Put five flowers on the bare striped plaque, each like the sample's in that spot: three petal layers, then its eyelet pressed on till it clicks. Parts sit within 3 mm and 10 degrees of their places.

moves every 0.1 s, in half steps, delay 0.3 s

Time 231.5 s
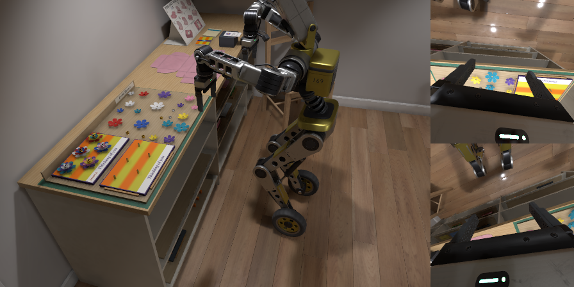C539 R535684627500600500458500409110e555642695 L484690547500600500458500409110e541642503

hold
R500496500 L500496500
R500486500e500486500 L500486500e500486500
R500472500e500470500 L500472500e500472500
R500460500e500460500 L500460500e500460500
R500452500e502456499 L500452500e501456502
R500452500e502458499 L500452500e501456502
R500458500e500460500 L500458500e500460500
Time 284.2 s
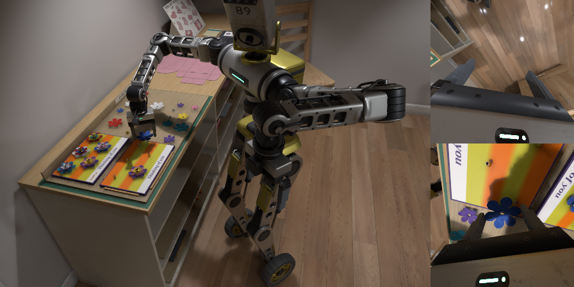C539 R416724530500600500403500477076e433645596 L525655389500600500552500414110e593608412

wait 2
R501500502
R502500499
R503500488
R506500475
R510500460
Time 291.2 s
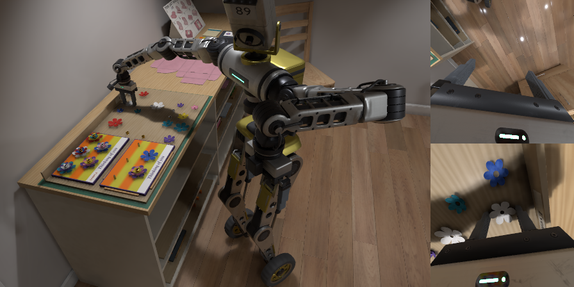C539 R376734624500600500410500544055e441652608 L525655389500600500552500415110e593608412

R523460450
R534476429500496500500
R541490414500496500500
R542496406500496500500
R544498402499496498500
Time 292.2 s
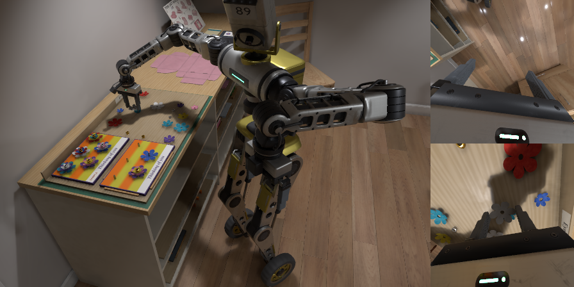C539 R393724588500600501408500539055e452643621 L525655389500600500552500415110e593608412

R543500405500496500500e473498478
R543500405500496500500e470496470
R543500405499496498500e466498465
R544502406499496498500
R544500406500496500500
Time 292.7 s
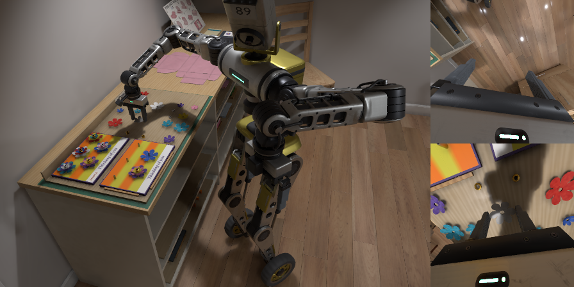C539 R404724565500600501406499535055e446643615 L525655389500600500552500415110e593608412

R546500405500494500500
R543500405
R539500413499496498500
R535500423499496498500
R525500446
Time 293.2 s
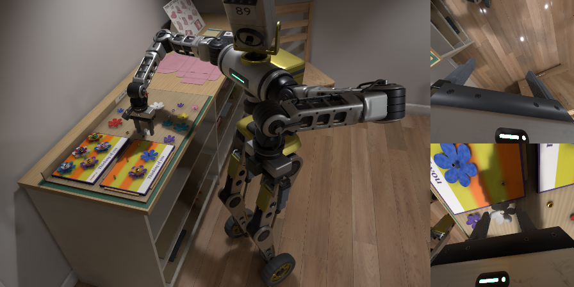C539 R416724539500600501405500531055e435644601 L525655389500600500552500414110e593608412

R516500468498498501500
R506500485
hold
hold
hold
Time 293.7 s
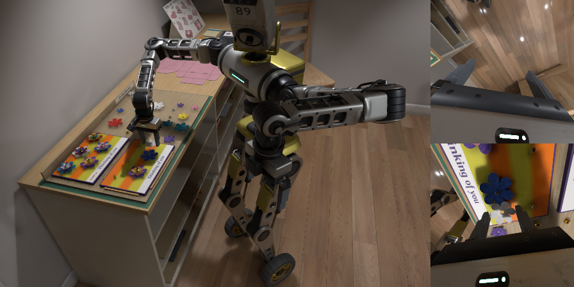C539 R423724523500600500404500529055e431646591 L525655389500600500552500414110e593608412

R497500490
R492500476e490492473
R489502466e487494462
R487506462e488504461
R492512473
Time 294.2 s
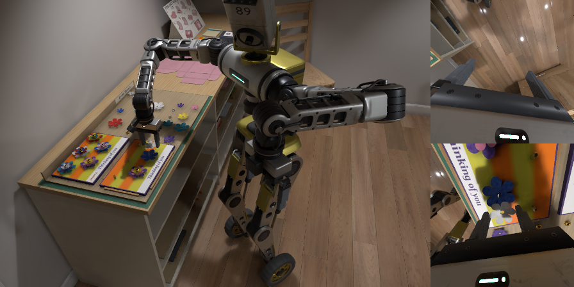C539 R422724520500600500404500529055e430645588 L525655389500600500552500414110e593608412

R497516490
R500518500
R500520500
R500520500
R500518500500500500506
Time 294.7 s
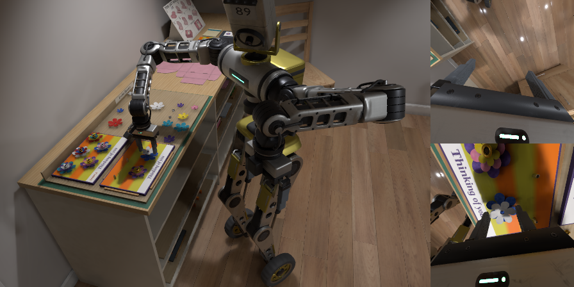C539 R420728515500600500404500529055e428647582 L525655389500600500552500414110e593608412

R500512500
hold
hold
hold
hold
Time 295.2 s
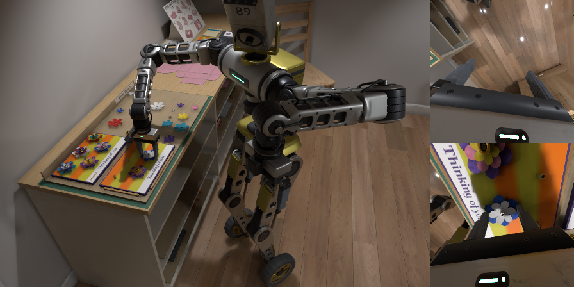C539 R420731515500600500404500529061e428649581 L525655389500600500552500415110e593608412

R500486500
R500470503
R504460515
R509460536
R517472565500502500500
R522490592
R526500604500502500500
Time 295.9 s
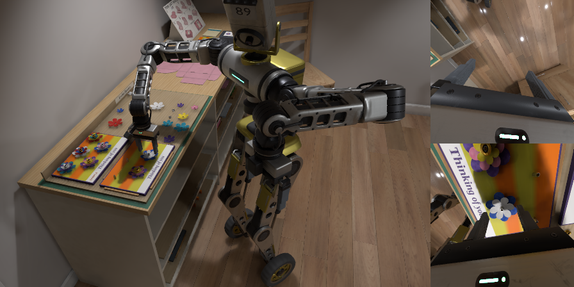C539 R421723519500600500404500529061e429645587 L525655389500600500552500415110e593608412

R528504607500502500483
R531504607
R532504606502502499500
R534506605
R534506605500502500500
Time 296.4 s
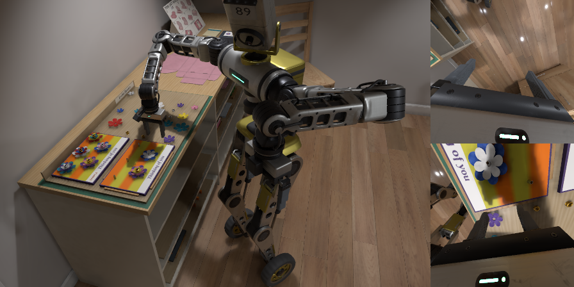C539 R428722543500600499405500530044e444644613 L525655389500600500552500414110e593608412

R538504604500504500500
R541504604
R544504602502502499500e617484549
R548504599502502499500e619484535
R552504596500502500500e620476522
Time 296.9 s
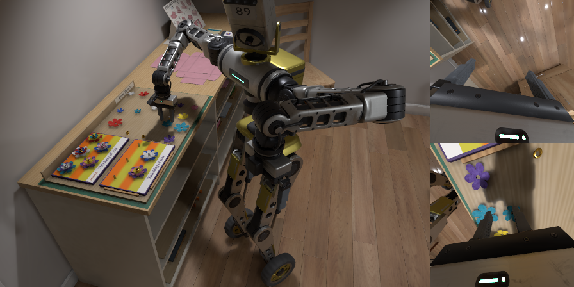C539 R438723572500600499405500533044e472640633 L525655389500600500552500415110e593608412

R558504594500502500500e618470511
R563504587502504499500e611466501
R567506579e600464492
R559514558e564468489
R543524537e520464493
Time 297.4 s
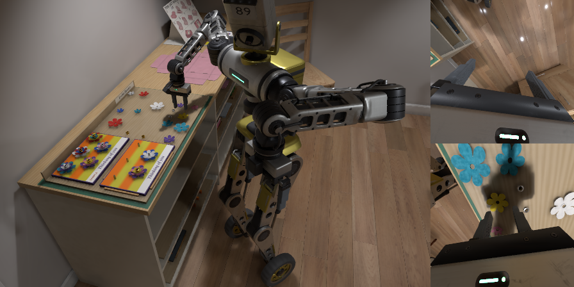C539 R452725598500600499406500534044e504633638 L525655389500600500552500415110e593608412

R524530519e494480499
R510528507500500500500
R501518502
hold
hold
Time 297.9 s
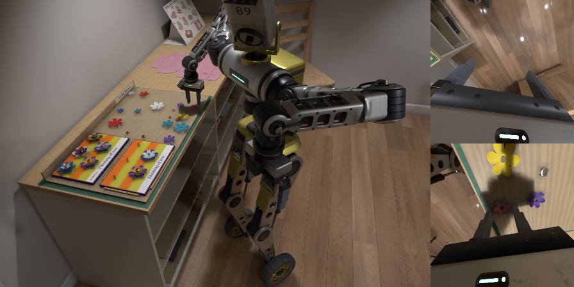C539 R464730610500600500406500535044e511627636 L525655389500600500552500415110e593608412

hold
R500508500
R500514500
R499516498
R499516498500502500500
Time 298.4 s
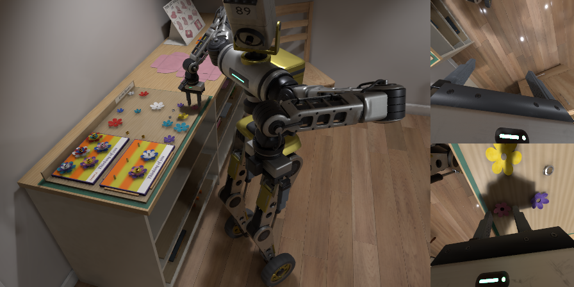C539 R464733610500600500406500535044e510628636 L525655389500600500552500414110e593608412

hold
hold
R500500500
R500500500501500502497
R500500500500500500496
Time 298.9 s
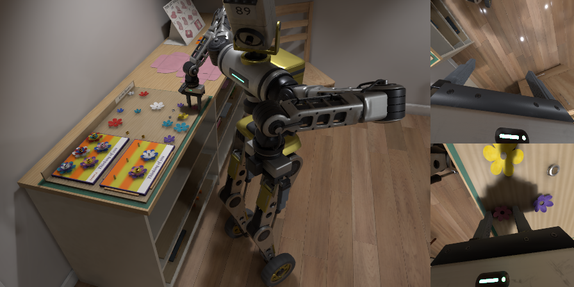C539 R464735610500600500407500536044e508630637 L525655389500600500552500415110e593608412

hold
R500500500500500500497
hold
hold
R500498500
R500492500
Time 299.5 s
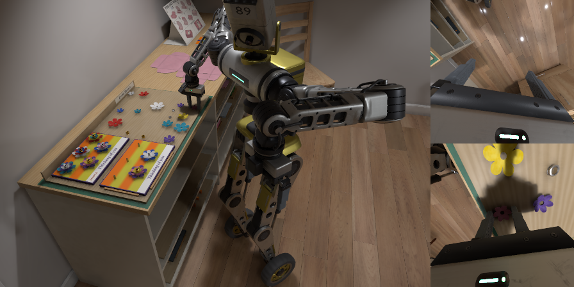C539 R464735610500600500407500536038e508630637 L525655389500600500552500414110e593608412

R500478500
R500460500
R492452493500498500500e520482493
R481458484500496500500
R465472467500492500500
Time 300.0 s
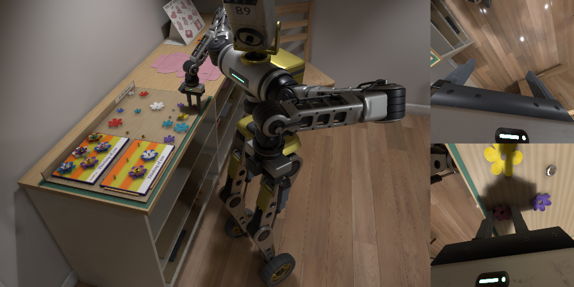C539 R464730610500600500407500536038e511627636 L525655389500600500552500415110e593608412

R447488447500488500500
R439498429500484500500e410534510
R439502416500482500500e398542504
R441500409500482500500e391540495
R446500405500482500500e387540483
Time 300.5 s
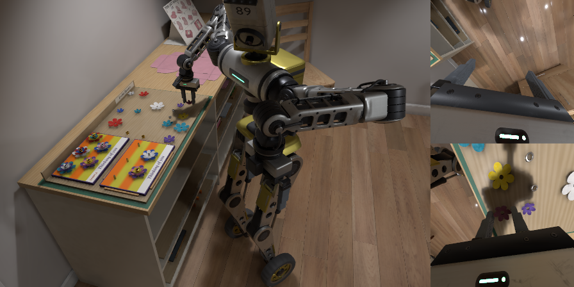C539 R455724601500600500404500529038e500630637 L525655389500600500552500414110e593608412

R449500403500482500500
R454500402500482500500
R455500401500480500500
R456500398498480501500
R457500397498480501500
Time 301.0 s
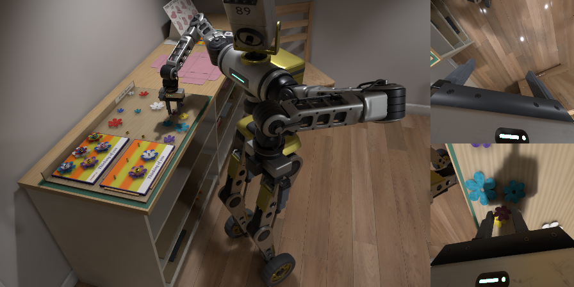C539 R439724572500600500401500510038e468640631 L525655389500600500552500415110e593608412

R460500397500482500500
R461500399500482500500
R463500398498480501500
R464500399498482501500
R467500407500484500500e451504415
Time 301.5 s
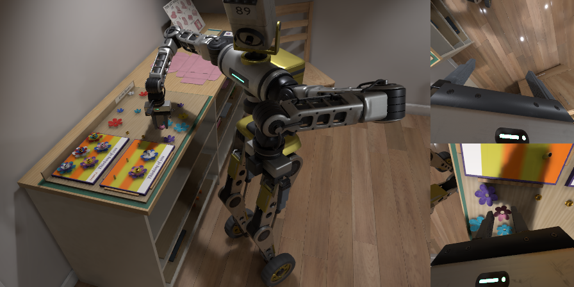C539 R427724545500600501400500492038e442646611 L525655389500600500552500414110e593608412

R475500426500486500500
R484498452498490501500
R492498473
R497500490500498500500
hold
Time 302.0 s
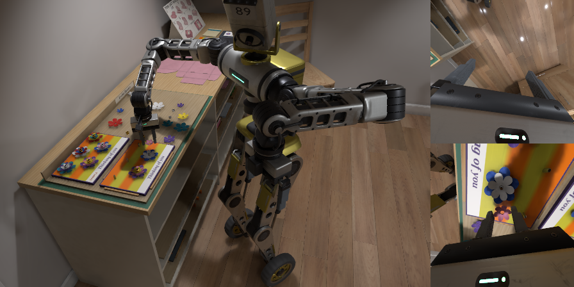C539 R419724523500600501402500479038e431648591 L525655389500600500552500414110e593608412

hold
hold
hold
R503500488
R506502475498500501500
R507506470
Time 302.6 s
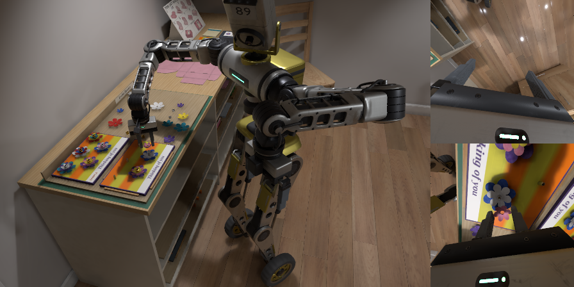C539 R419724521500600500403500477038e430648589 L525655389500600500552500415110e593608412

R507512472
R505516484
R502516496
R500518500
R500518500500500500507
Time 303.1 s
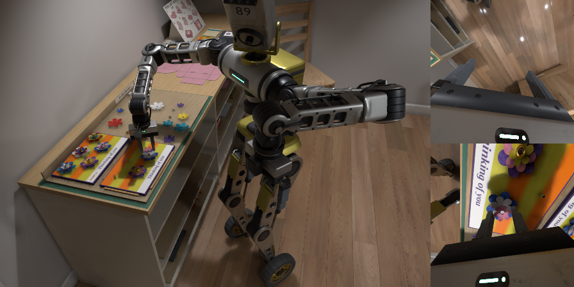C539 R421727515500600500403500477038e429650584 L525655389500600500552500415110e593608412

R500512500
hold
hold
hold
R500488500
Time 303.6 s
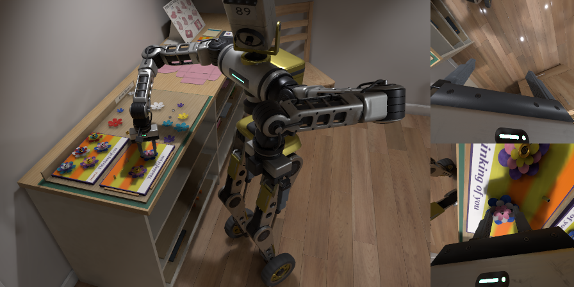C539 R420730515500600500403500477045e429651583 L525655389500600500552500414110e593608412

R501476504
R503468518
R507468540
R511476567
R513490588
R516500598
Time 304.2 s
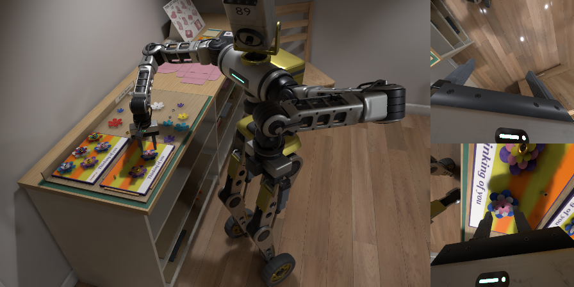C539 R421723519499600500403499477045e430648588 L525655389500600500552500414110e593608412

R519504601500500497482
R519504601
R518504600
R518506600
R517506602
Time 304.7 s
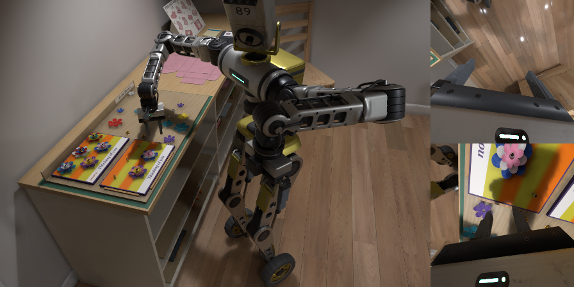C539 R426722545500600499403500477027e443645612 L525655389500600500552500415110e593608412

R517504602
R519504601
R518504600e585480546
R518504600e585484536
R516506598e578486527
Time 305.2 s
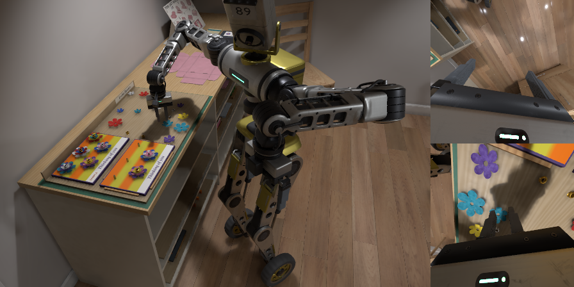C539 R431724573500600499403500477027e465640630 L525655389500600500552500415110e593608412

R516510594e570486520
R513520583
R512528569
R507528542
R503524520501500502500
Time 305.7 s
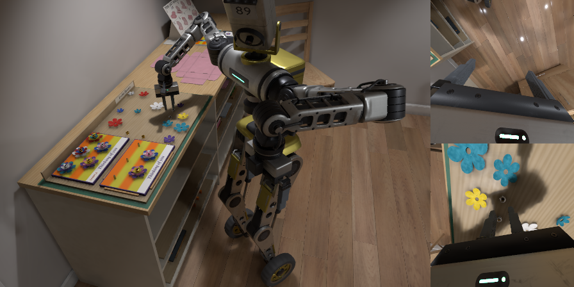C539 R435727599500600499403500477027e485636637 L525655389500600500552500415110e593608412

R501514504
hold
R500500500
hold
hold
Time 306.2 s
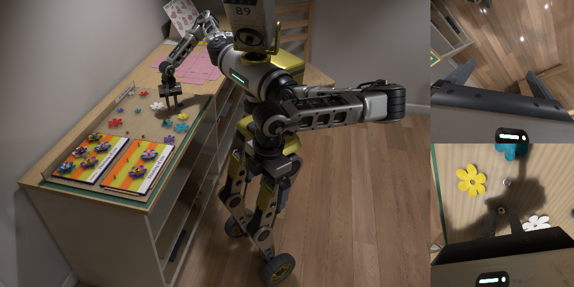C539 R436732605500600500403500477027e486635637 L525655389500600500552500415110e593608412

R501506502
R502512503
R502514503
R501514502
R500508500
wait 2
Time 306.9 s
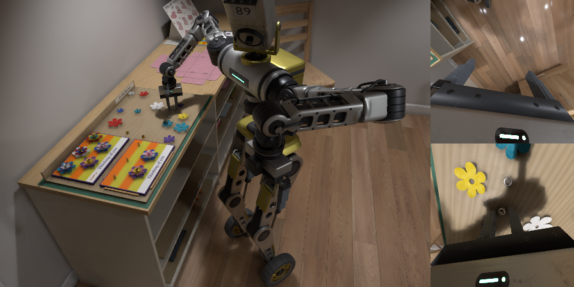C539 R437734606500600500403500477027e485635637 L525655389500600500552500415110e593608412

R500500500502500499474
hold
R500500500500500500500
hold
R500494500
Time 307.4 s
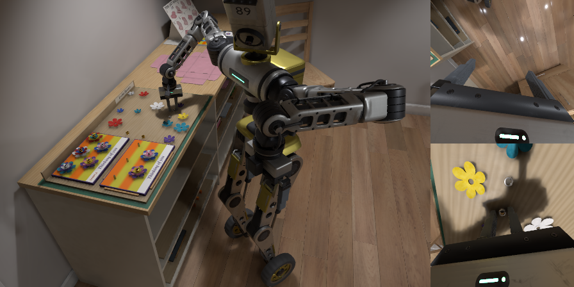C539 R437735605500600500403500477014e484635636 L525655389500600500552500415110e593608412

R500482500
R498466491
R496454478e514502502
R491458454
R485472426
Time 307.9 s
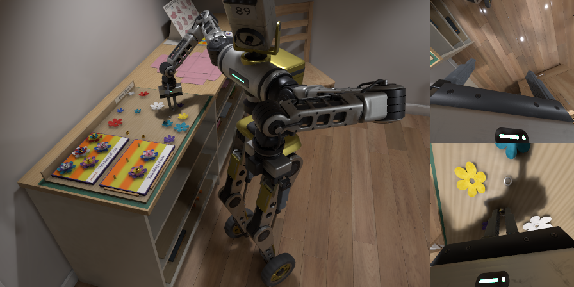C539 R437731605500600500403500477014e487635637 L525655389500600500552500414110e593608412

R480486407
R478494398
R479498396
R478500394
R478502394
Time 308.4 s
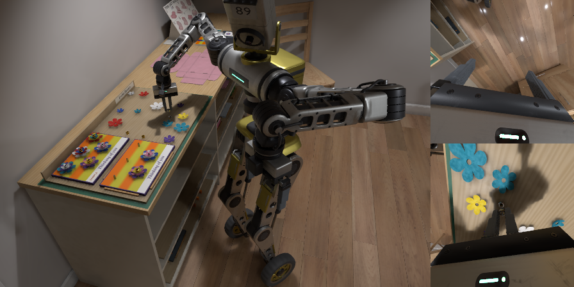C539 R432724582500600501403500477014e475638634 L525655389500600500552500415110e593608412

R479500396
R480500394
R479500396
R478500394e426512418
R479500396e432508411
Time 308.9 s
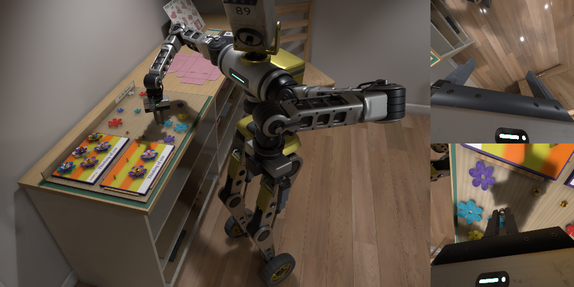C539 R426724553500600501403500477014e450644619 L525655389500600500552500414110e593608412

R478500398e444510412
R482500406e456510418
R485500426
R488498451
R495500474
